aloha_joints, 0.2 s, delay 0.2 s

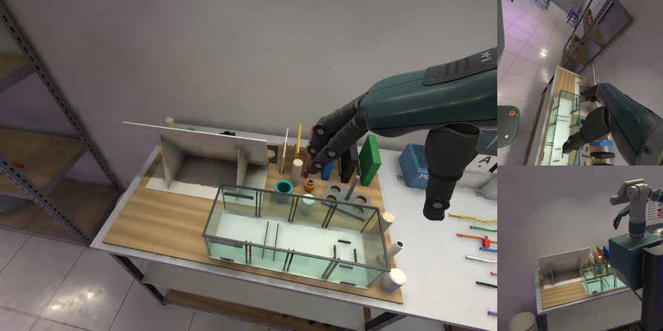R joints 125 73 -74 135 127 -79 13, 289 -123 515, 0 1 -100, 51 86 1, 96, tips 15 -12 123, 21 106 124, 4 106 125, -13 107 122, -28 104 102. Torso joints 772. Base. Head 2 47. Camera 130 -4 712, 68 2 -74, 3 -100 0
[2.173, 1.277, -1.289, 2.349, 2.211, -1.371, 0.223, 1.00, 0.015, -0.012, 0.123, 0.021, 0.106, 0.124, 0.004, 0.106, 0.125, -0.013, 0.107, 0.122, -0.028, 0.104, 0.102, 0.772, 0.000, 0.000, 0.000, 0.027, 0.829]

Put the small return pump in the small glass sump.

[2.173, 1.274, -1.289, 2.348, 2.211, -1.372, 0.224, 1.00, 0.015, -0.012, 0.123, 0.021, 0.106, 0.124, 0.004, 0.106, 0.125, -0.013, 0.107, 0.122, -0.028, 0.104, 0.102, 0.772, 0.024, 0.022, 0.221, 0.027, 0.829]
